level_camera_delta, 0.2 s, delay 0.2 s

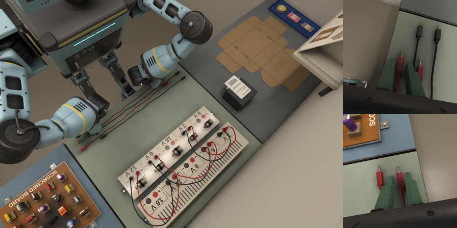R -340 895 241, -49 74 -46, -69 -1 72, 19. L 9 898 573, 48 74 47, 69 1 -72, 19. Base. Camera 923, 7 92 38, 100 -7 0

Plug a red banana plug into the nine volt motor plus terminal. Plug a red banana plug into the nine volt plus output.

R501515500499501500500 L500512500500501500500 B500500500
